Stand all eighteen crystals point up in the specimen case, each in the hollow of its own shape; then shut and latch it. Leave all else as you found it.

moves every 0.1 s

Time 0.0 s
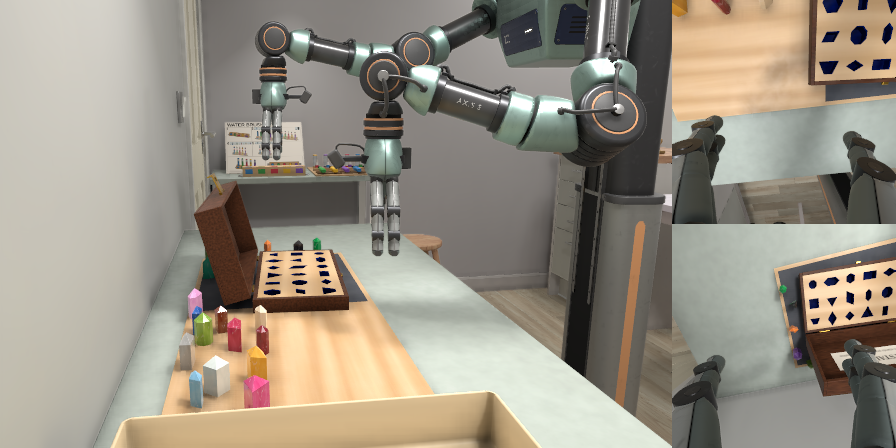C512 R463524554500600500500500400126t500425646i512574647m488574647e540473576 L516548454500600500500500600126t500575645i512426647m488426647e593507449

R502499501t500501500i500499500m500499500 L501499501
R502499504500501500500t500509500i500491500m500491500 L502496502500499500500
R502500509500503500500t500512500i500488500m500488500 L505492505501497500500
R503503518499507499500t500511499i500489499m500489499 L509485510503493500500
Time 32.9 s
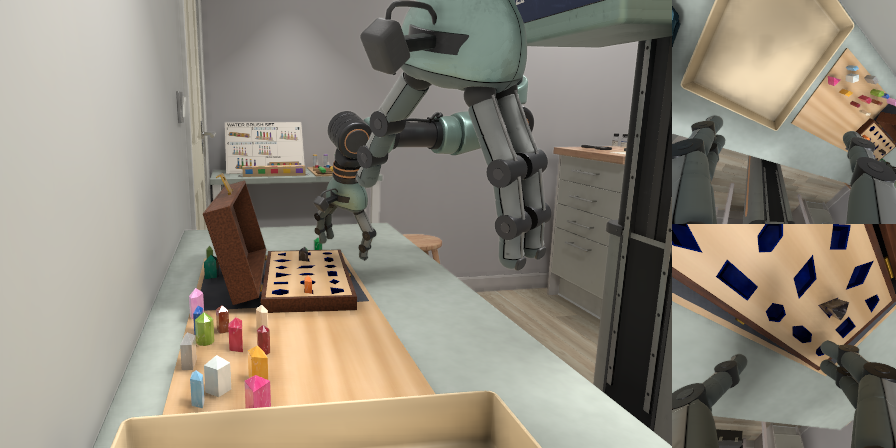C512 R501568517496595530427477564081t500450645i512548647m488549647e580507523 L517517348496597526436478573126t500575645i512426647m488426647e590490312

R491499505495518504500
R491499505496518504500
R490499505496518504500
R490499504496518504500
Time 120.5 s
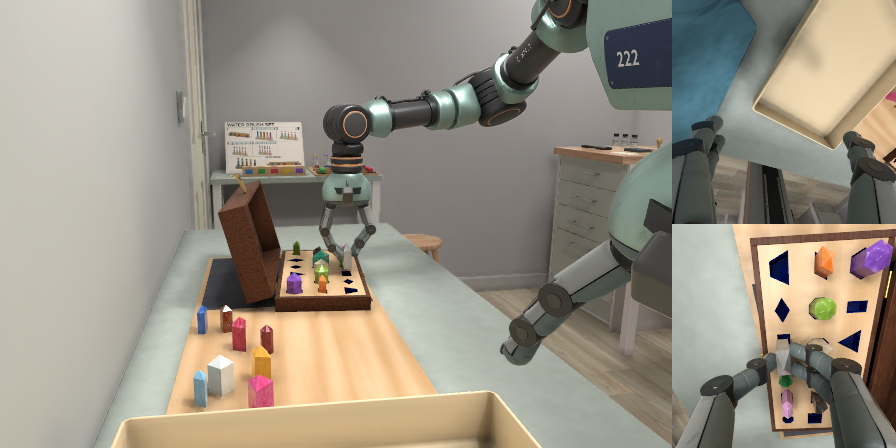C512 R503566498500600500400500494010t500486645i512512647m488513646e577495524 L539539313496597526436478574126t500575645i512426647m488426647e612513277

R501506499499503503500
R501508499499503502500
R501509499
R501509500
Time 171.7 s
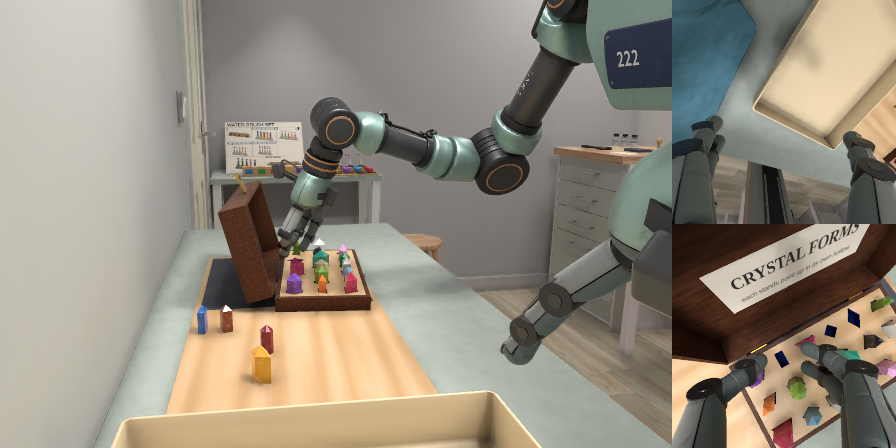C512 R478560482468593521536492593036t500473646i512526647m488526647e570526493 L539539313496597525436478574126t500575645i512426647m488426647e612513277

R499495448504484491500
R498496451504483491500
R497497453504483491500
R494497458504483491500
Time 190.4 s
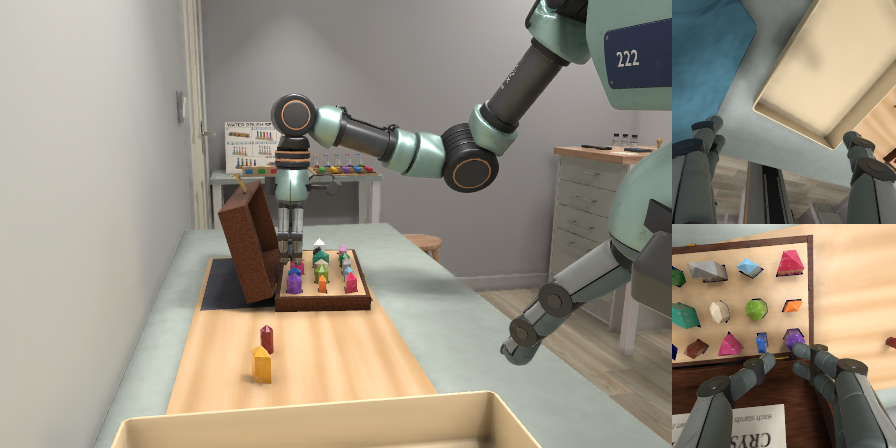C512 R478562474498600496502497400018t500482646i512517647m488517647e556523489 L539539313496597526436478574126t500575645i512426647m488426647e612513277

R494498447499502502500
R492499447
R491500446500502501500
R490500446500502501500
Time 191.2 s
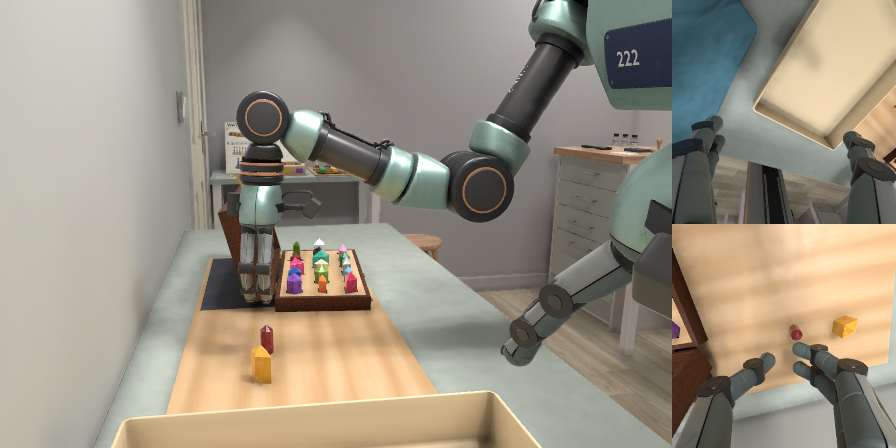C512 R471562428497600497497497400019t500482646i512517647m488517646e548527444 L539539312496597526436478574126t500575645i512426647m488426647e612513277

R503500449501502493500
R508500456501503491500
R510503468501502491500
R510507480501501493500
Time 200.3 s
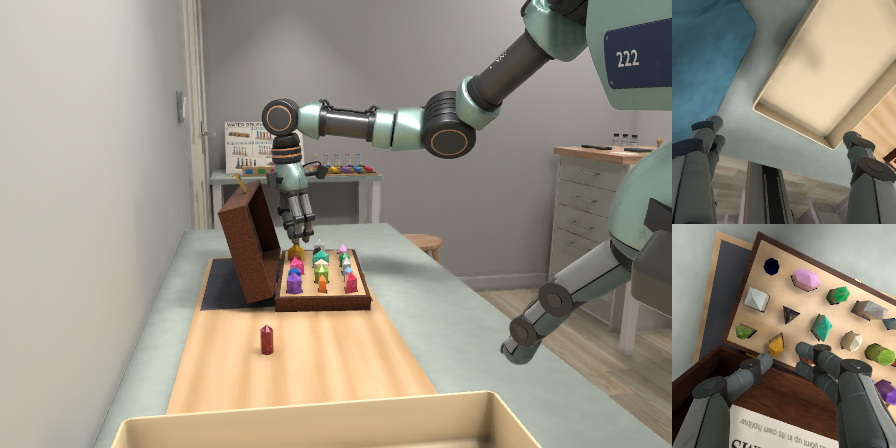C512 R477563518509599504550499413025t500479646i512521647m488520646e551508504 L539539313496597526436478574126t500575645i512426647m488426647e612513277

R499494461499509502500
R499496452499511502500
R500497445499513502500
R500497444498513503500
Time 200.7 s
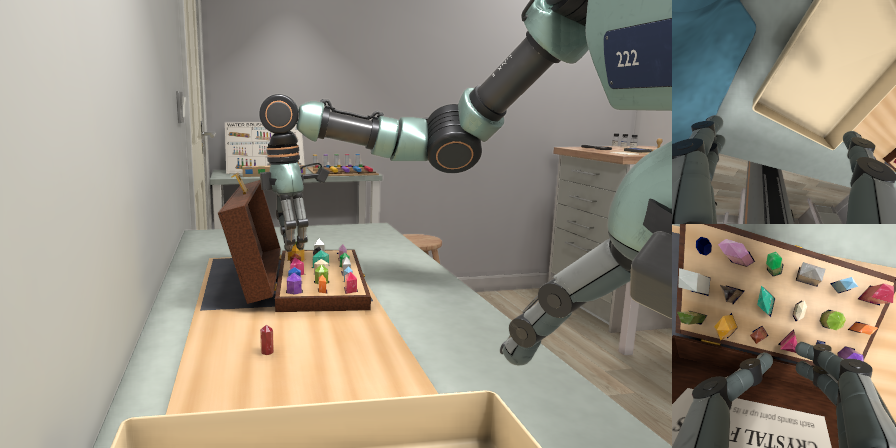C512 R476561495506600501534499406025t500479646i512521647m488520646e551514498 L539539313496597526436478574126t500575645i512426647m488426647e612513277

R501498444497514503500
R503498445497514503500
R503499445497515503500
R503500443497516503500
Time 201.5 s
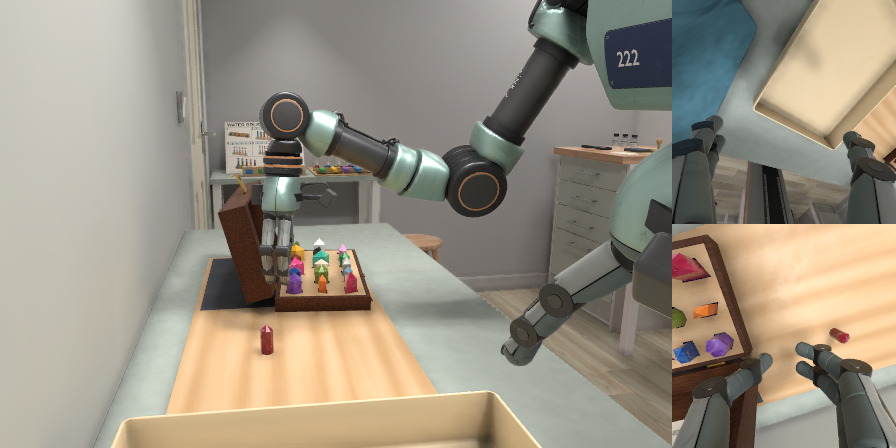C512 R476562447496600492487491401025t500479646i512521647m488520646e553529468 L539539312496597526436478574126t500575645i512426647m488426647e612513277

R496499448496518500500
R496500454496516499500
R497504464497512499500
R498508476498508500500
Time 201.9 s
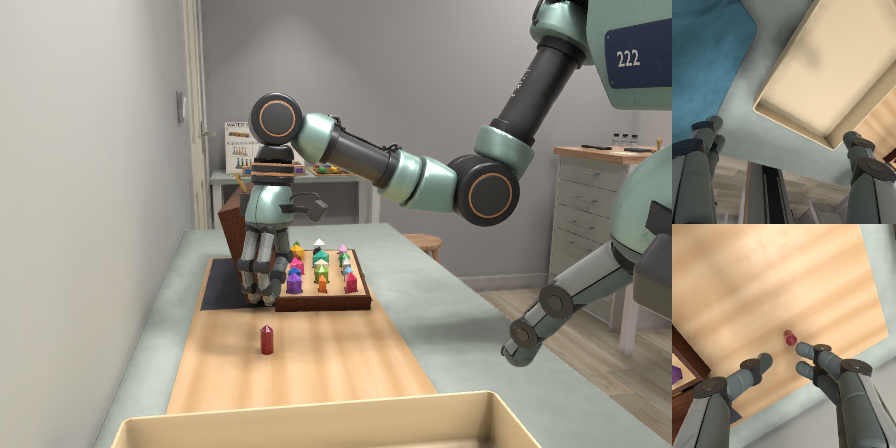C512 R474563429495599488466487407025t500479646i512521647m488520646e551530451 L539539312496597526436478574126t500575645i512426647m488426647e612513277

R500511487499505500500
R501511495
R501507499
hold
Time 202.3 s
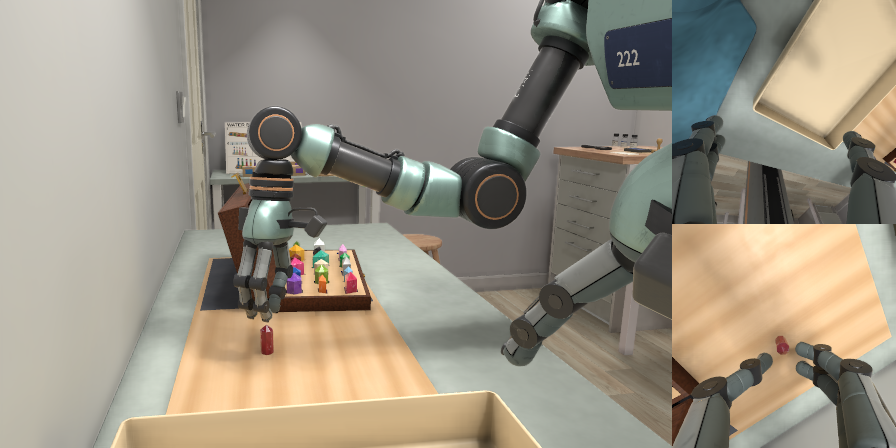C512 R474567427495599488463487408025t500479646i512521647m488520646e552530447 L539539312496597526436478574126t500575645i512426647m488426647e612513277

hold
R501503501499501500500t500502500i500498499m500498500
R501508501t500504499i500496499
R501515501499501500500t500502500i500498500
R501519501t500503499i500498499m500498499
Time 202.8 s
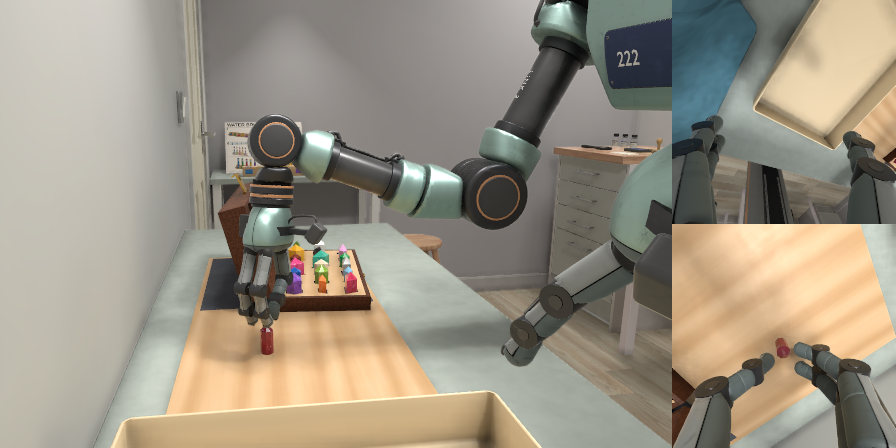C512 R474571426495599487462486408020t500481645i512518646m488519646e553531448 L539539312496597526436478574126t500575645i512426647m488426647e612513277

R501517501t500499500i500500501m500499500
R501511501
R501505501
hold
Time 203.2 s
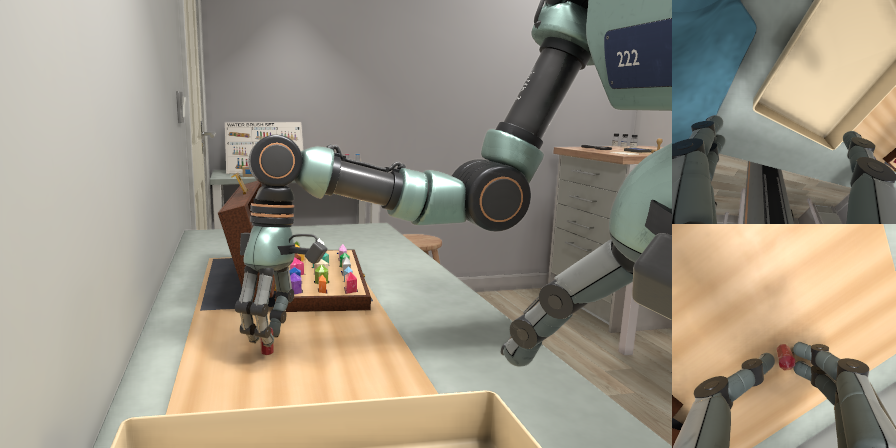C512 R474576427495599487462486409020t500481645i512518647m488518646e554531448 L539539312496597526436478574126t500575645i512426647m488426647e612513277

Ri500500499
hold
Rt500503500i500494499m500497500
Rt500504500i500495500m500496500
Rm500496500
Rt500504500i500496500m500496500
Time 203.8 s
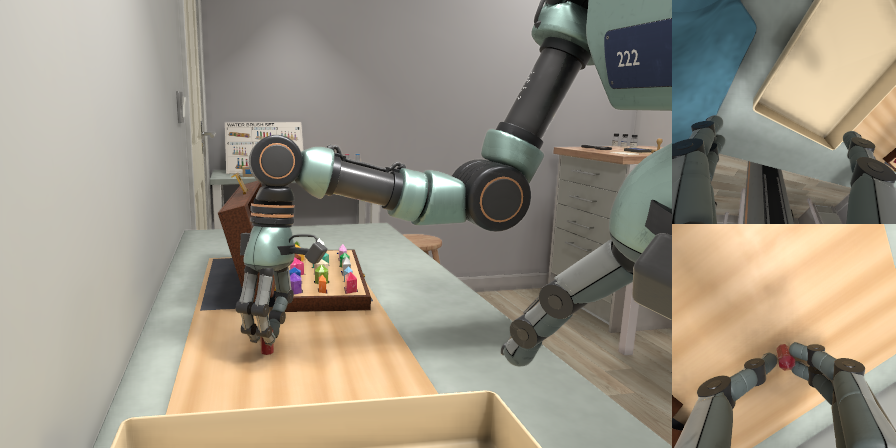C512 R474576427495599487462486409013t500484645i512514646m488515646e554531448 L539539312496597526436478574126t500575645i512426647m488426647e612513277

Rt500504500i500495500m500496500
Rt500504500i500495500m500496500
Rt500499500i500501500m500495500
Rt500503499i500497499m500498499
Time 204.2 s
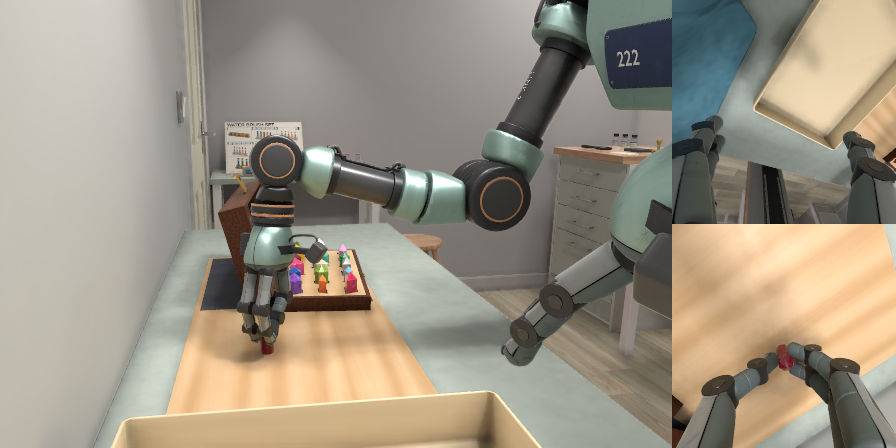C512 R474576427495599487462486409009t500485646i512512647m488512647e554531448 L539539312496597526436478574126t500575645i512426647m488426647e612513277

Rt500507497i500494497m500496498
Rm500497498
Ri500495498
R501494501t500507497m500496498
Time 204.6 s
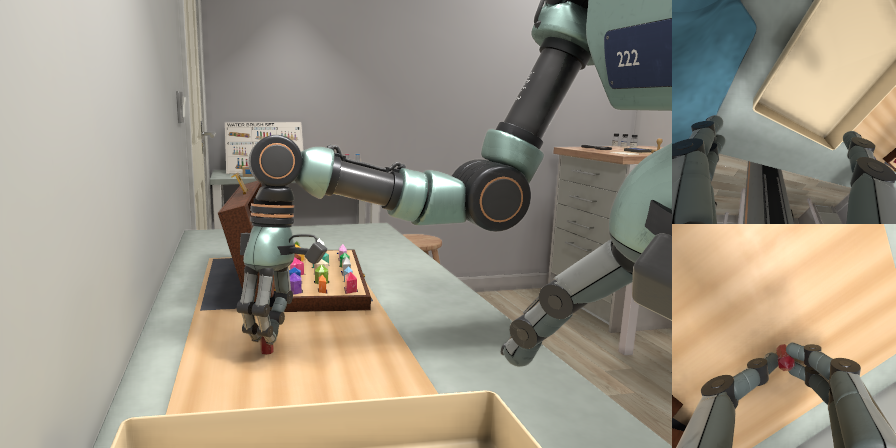C512 R474576427495599487462486409008t500486645i512511646m488512646e554531448 L539539312496597526436478574126t500575645i512426647m488426647e612513277

R501486501
R501475502
R501468504500499500500
R502469509500497500500
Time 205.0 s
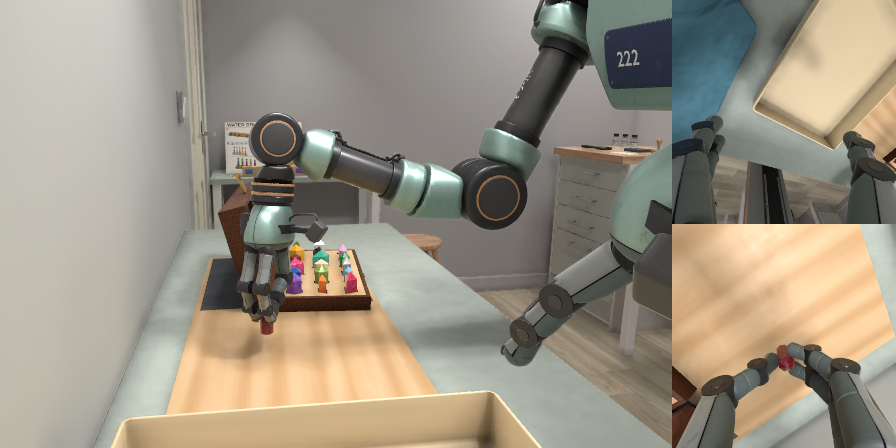C512 R474567427495599487463486408008t500487645i512511646m488512646e553531448 L539539312496597526436478574126t500575645i512426647m488426647e612513277

R504474515501495500500
R507482526501492500500
R509490537501488500500
R512496547500485500500
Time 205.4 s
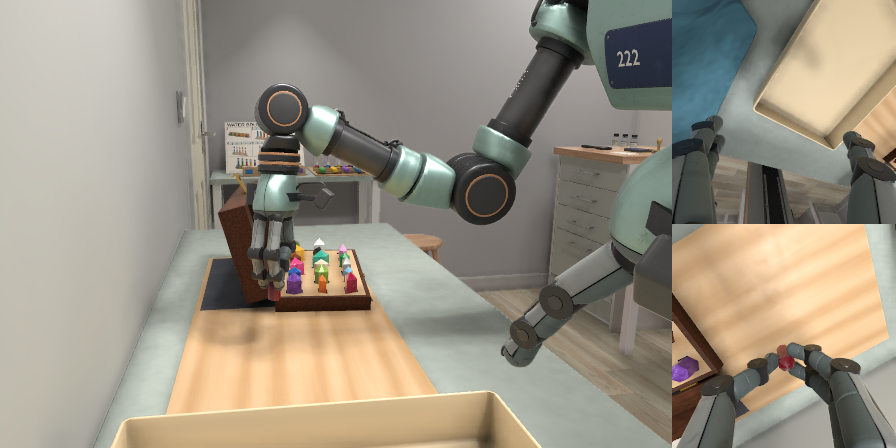C512 R477559437496599488474487404008t500487645i512511646m488512646e552530458 L539539312496597526436477574126t500575645i512426647m488426647e612513277

R513499552500484500500
R513500555501483500500
R513499554501482499500
R513499553501482499500
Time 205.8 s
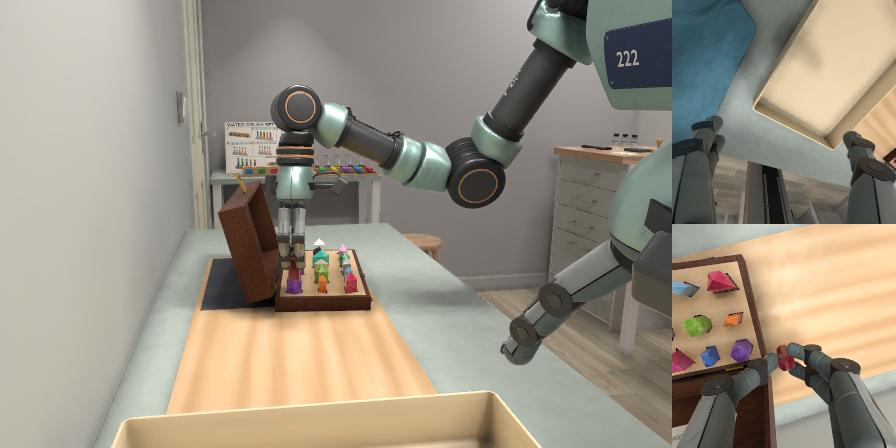C512 R481559457499599488495488401008t500487645i512511646m488512646e556526483 L539539313496597526436478574126t500575645i512426647m488426647e612513277

R513499554500483500500
R514499554500483500500
R514499554500482500500
R514500554500482500500
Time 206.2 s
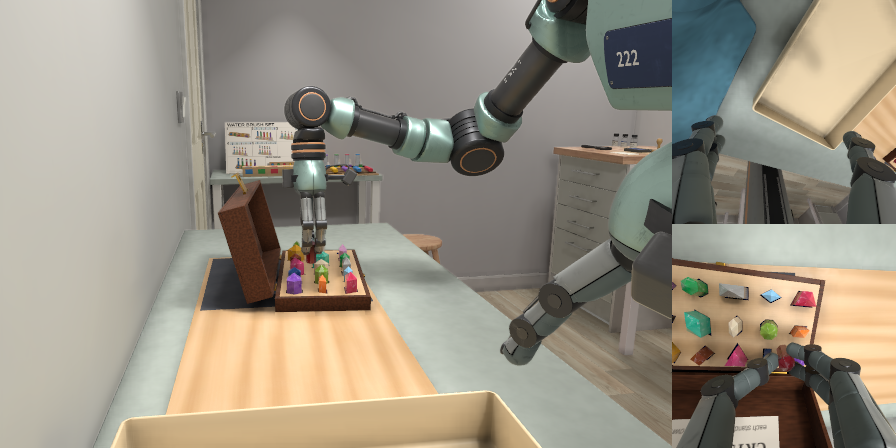C512 R487559483503599489525488404008t500487645i512511646m488512646e563514505 L539539313496597526436478574126t500575645i512426647m488426647e612513277

R513499554500483499500
R513499553500483499500
R513499553500482500500
R514499554500482500500
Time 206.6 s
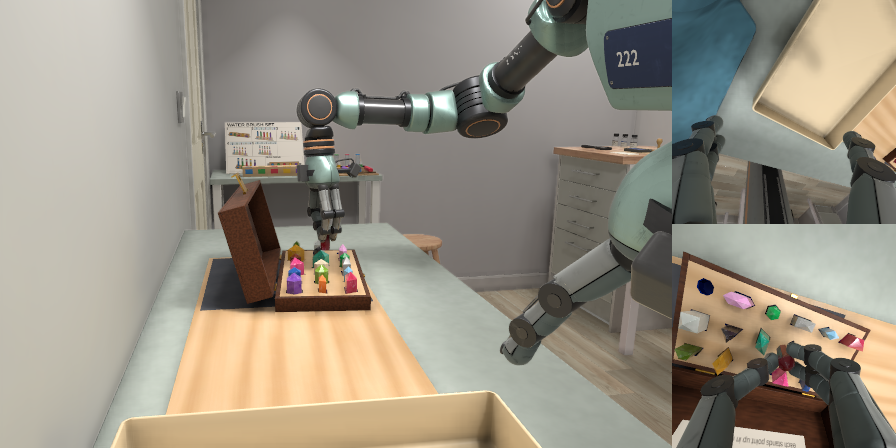C512 R492559503506599489546488412008t500487645i512511646m488512646e568498520 L539539313496597526436478574126t500575645i512426647m488426647e612513277

R514499553499483500500
R513500550499484500500
R511502545500485500500
R509509534500488500500
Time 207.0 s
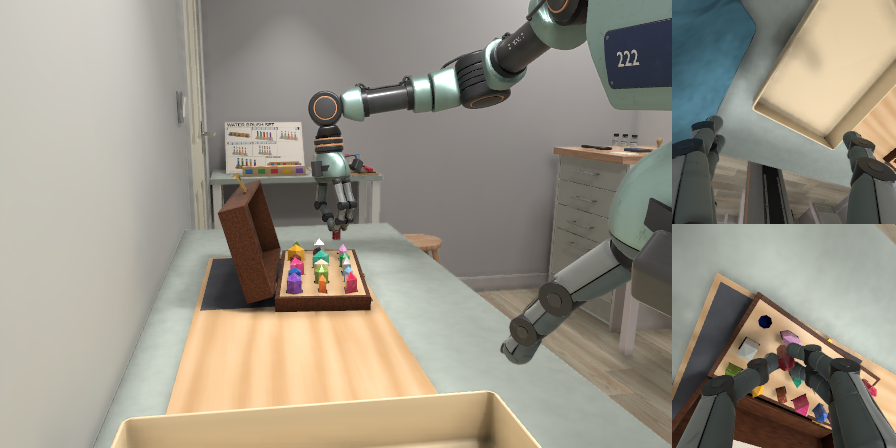C512 R498560528509599490567486427008t500487645i512511646m488512646e570486526 L539539313496597526436478574126t500575645i512426647m488426647e612513277

R507514524500491500500
R505515513500495500500
R503511506
R502506502501499500500
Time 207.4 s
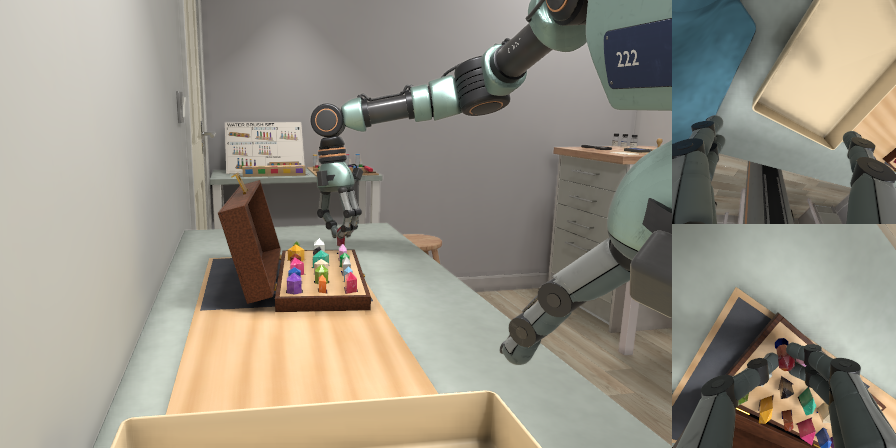C512 R500566535510599490573486434008t500487645i512511646m488512646e570491525 L539539313496597526436478574126t500575645i512426647m488426647e612513277

hold
hold
R501499499500500500500
hold
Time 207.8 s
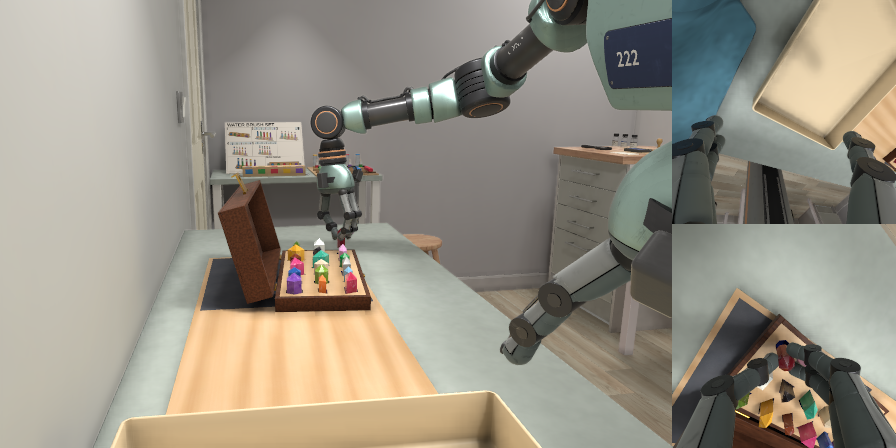C512 R500567535510599491574486434008t500487645i512511646m488512646e570491524 L539539313496597526436478574126t500575645i512426647m488426647e612513277

hold
R502502499501501500500
R503506499
R503508499501501501500
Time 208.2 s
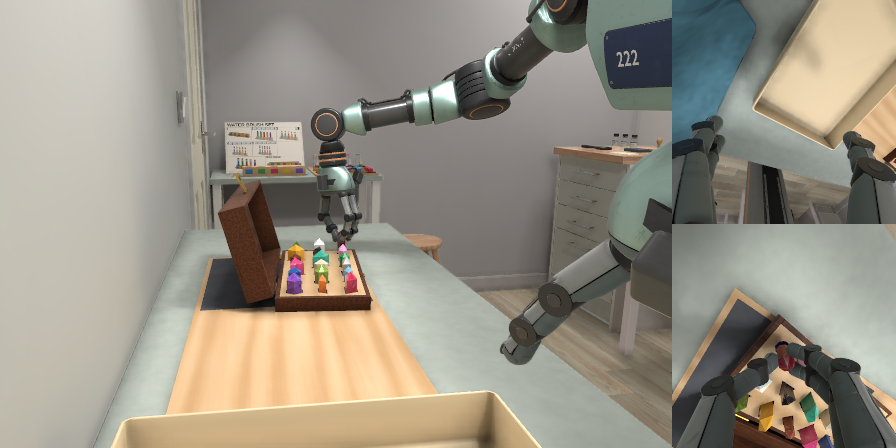C512 R500568535510599491573486433008t500487645i512511646m488512646e570492524 L539539313496597526436478574126t500575645i512426647m488426647e612513277

R501509499
R501509499
R501507499
R501504500500500500500
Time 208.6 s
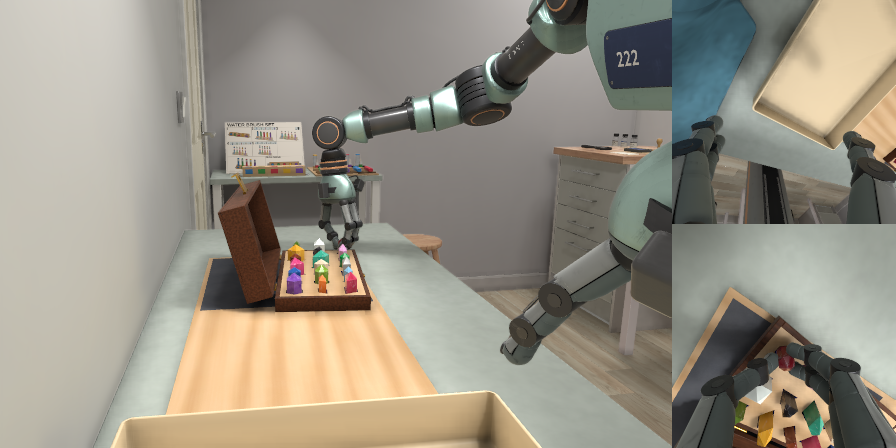C512 R500572535510599492573487433008t500487645i512511646m488512646e570495523 L539539313496597525436478574126t500575645i512426647m488426647e612513277

hold
hold
hold
Rt500503499i500497499m500498499
Rt500501500i500499500m500499500
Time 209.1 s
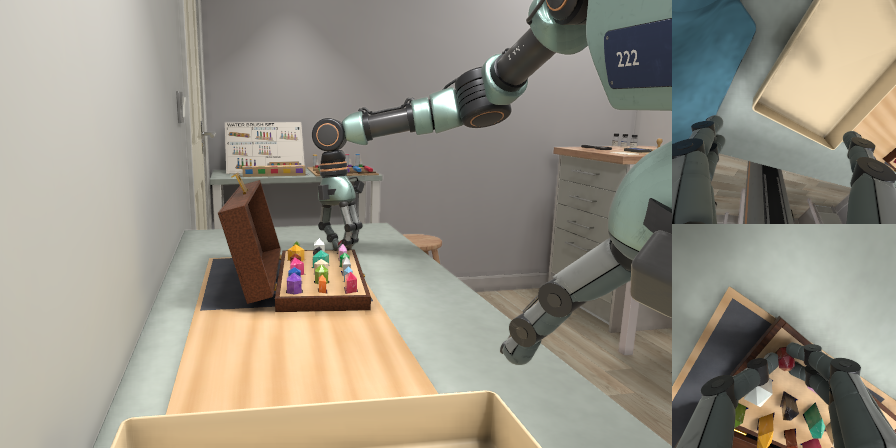C512 R500573535510599492573487433008t500486645i512511646m488512646e570496522 L539539313496597526436478574126t500575645i512426647m488426647e612513277

Rt500498500i500502500m500501500
R501497500t500497500i500503500m500503500
R500492499t500496500i500504500m500504500
R498486499t500493500i500510500m500509500
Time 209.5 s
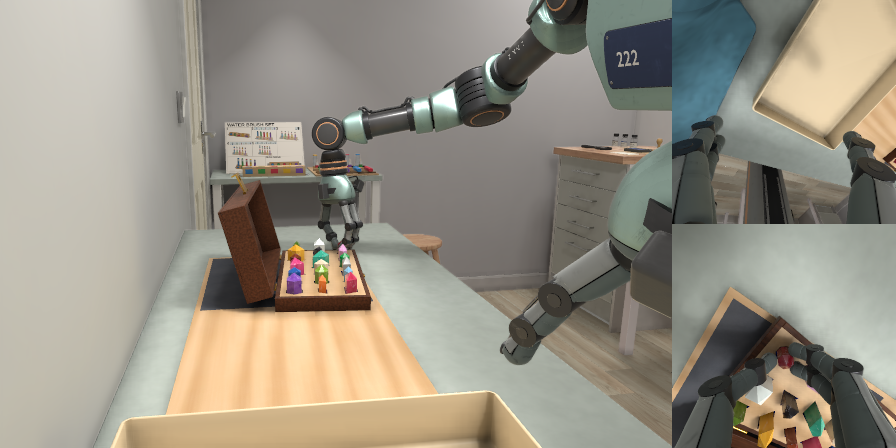C512 R500572535510599492573487433014t500483645i512514647m488514646e570495523 L539539313496597526436478574126t500575645i512426647m488426647e612513277

R491480498t500485500i500517500m500516500
R482476496t500478500i500523500m500522500
R471479494t500474500i500526500m500526500
R465485493t500477500i500523500m500524500
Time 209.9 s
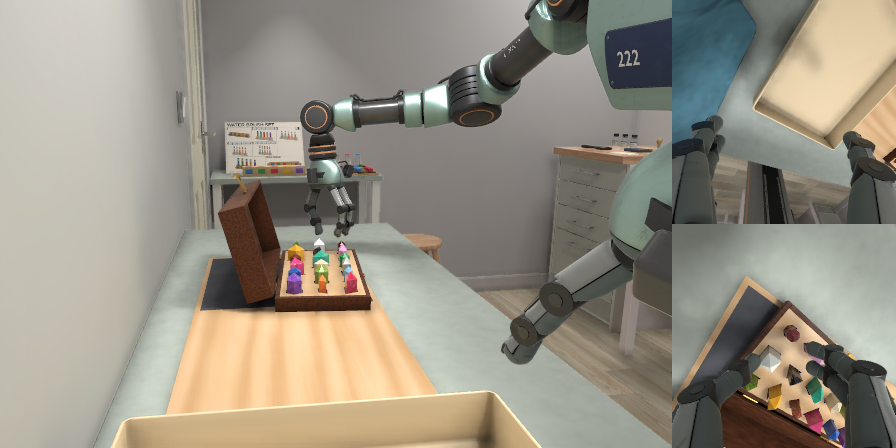C512 R492563534510599492573487433058t500461646i512537647m488536647e563496520 L539539313496597525436478574126t500575645i512426647m488426647e612513277

R471491493
R481493495
R492496498
R499498499500500500500
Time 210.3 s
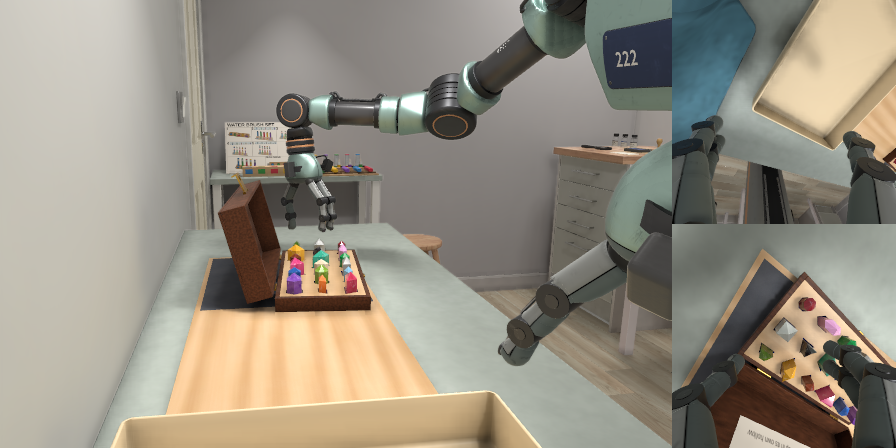C512 R483560532510599492573487433087t500447646i512551647m488551646e553500513 L538539313496597526436478574126t500575645i512426647m488426647e612513277

hold
hold
R500498500
R501493500e500495500 L501494499e499496501
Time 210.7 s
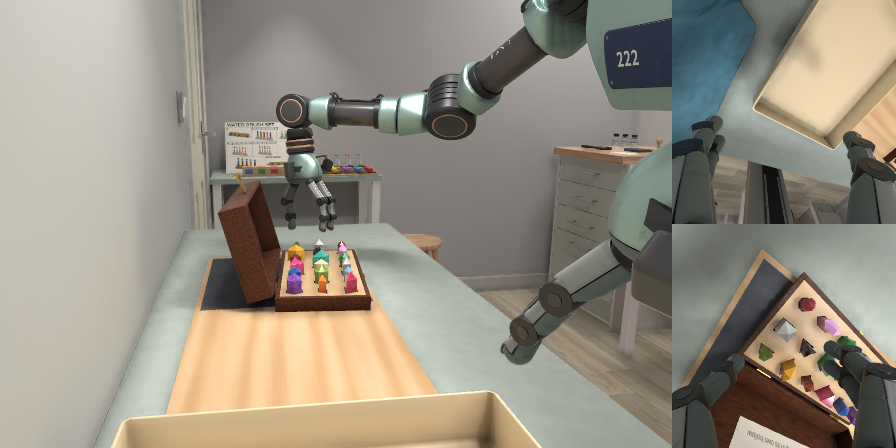C512 R483560531510599491573487433088t500447646i512551647m488552646e553500512 L539539313496597526436478574126t500575645i512426647m488426647e612513277

R501485499e500487500 L501486500e499488501
R502479500e500481500 L502480500e500481501
R502479500e499480499 L502479500e500480501
R501483500e499483499 L502483499e500484502
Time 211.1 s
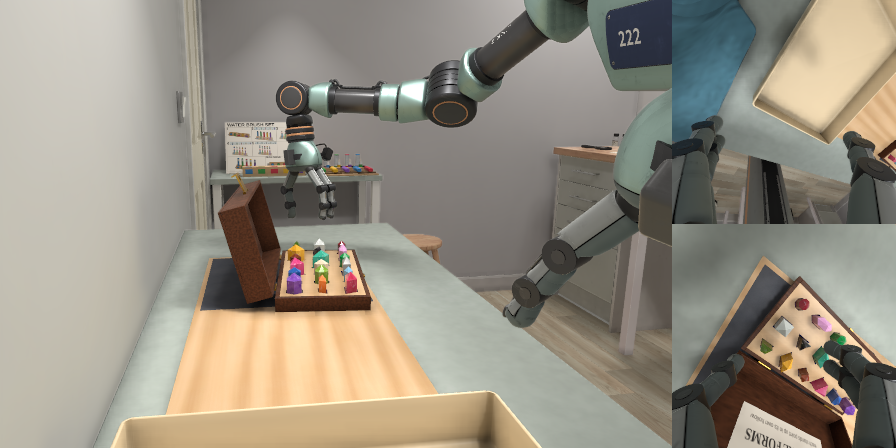C512 R483553532510599492573487433088t500447646i512551647m488552646e553493513 L539532313495597526436478574126t500575645i512426647m488426647e612506276

R501491499 L501491499
hold
hold
hold
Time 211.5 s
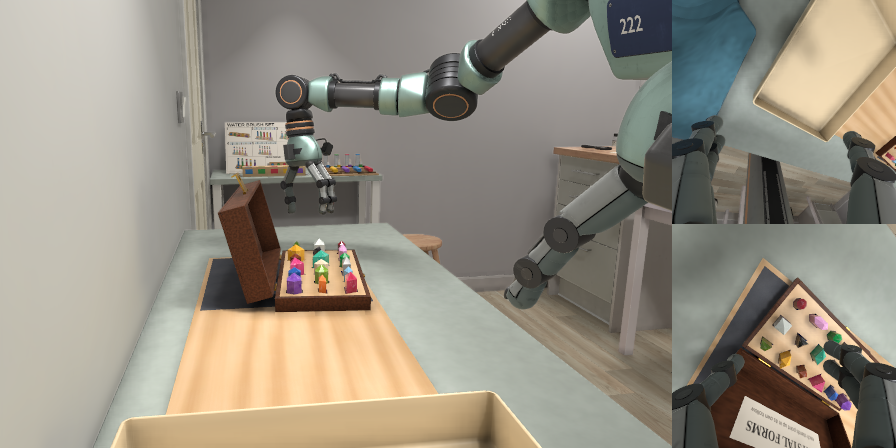C512 R483551531510599491573487433088t500447646i512551647m488552646e553491512 L539530313496597526436478574126t500575645i512426647m488426647e612503277

hold
hold
B499497500
B497491500
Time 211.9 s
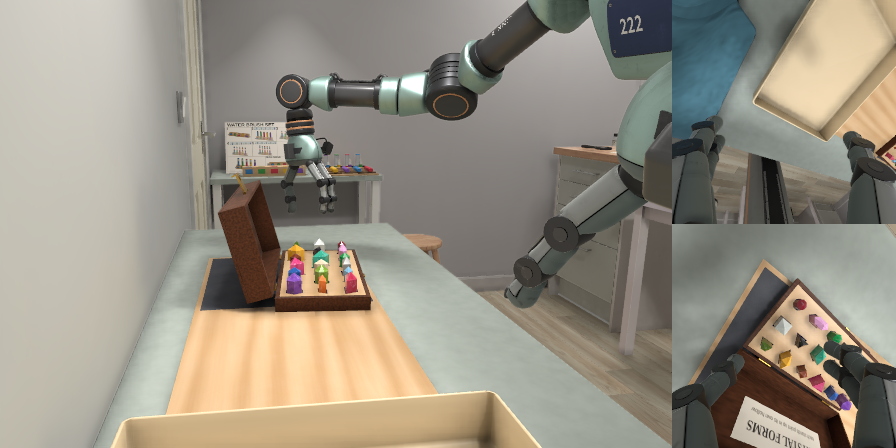C512 R483551532510599492573487433088t500447646i512551647m488552646e553491513 L539530313496597526436477574126t500575645i512426647m488426647e612503277

B495483500
B494476500
B492469500
B490462500
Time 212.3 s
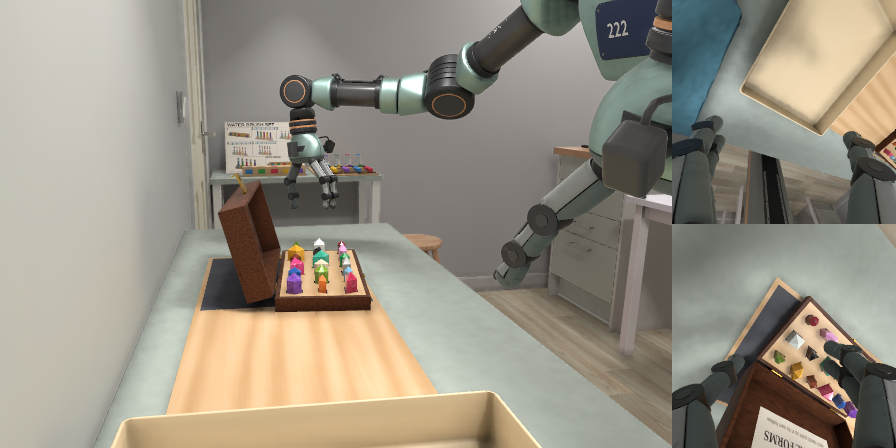C512 R484551541510599492573487433088t500447646i512551647m488552646e554491523 L540530322496597526436477574126t500575645i512426647m488426647e613503286

B488456500
B486451500
B485446500
B484441500
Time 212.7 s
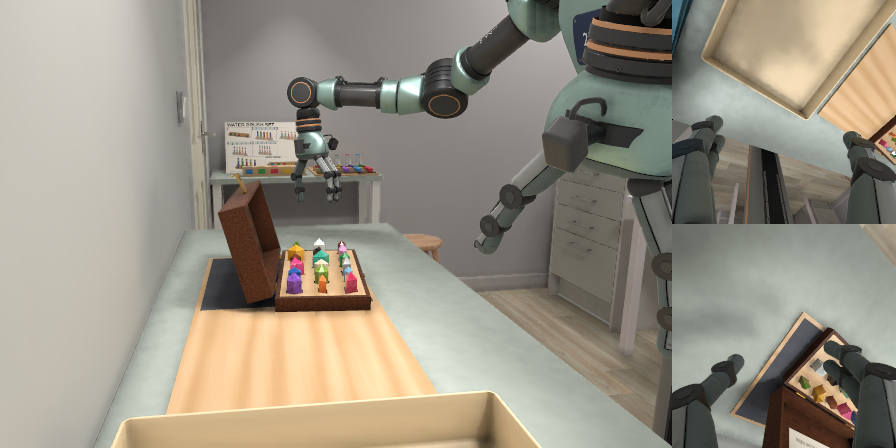C512 R486551566510599492573487433088t500447646i512551647m488552646e556491544 L542530347496597526436477574126t500575645i512426647m488426647e615503308

B483438500
B482434500
B481431500
B480430500
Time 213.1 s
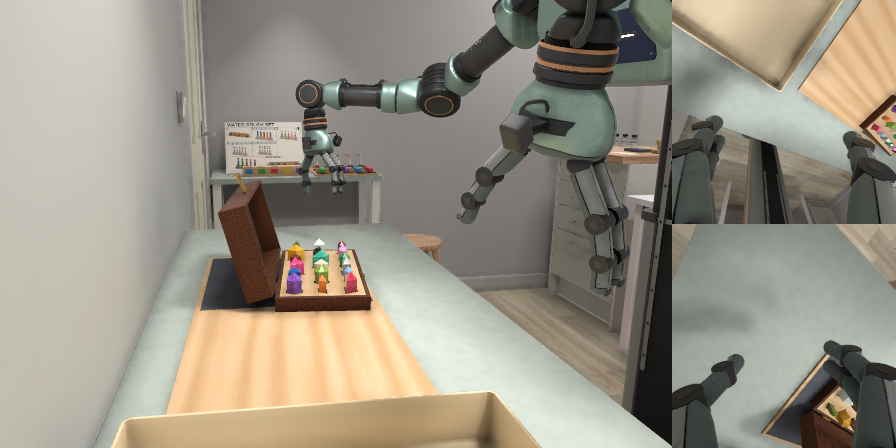C512 R489551595510599492573487433088t500447646i512551647m488552646e559491573 L545530376496597526436478574126t500575645i512426647m488426647e618503337

B480430500
B481430500
B482431500
B481431500
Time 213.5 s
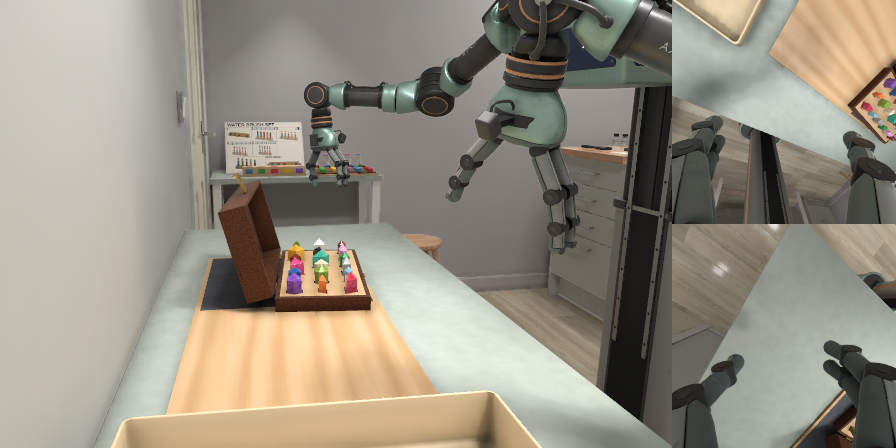C512 R492551626510599491573487433088t500447646i512551647m488552646e561491604 L548530408496597526436478574126t500575645i512426647m488426647e620503368

B482434500
B482437500
B483440500
B485444500
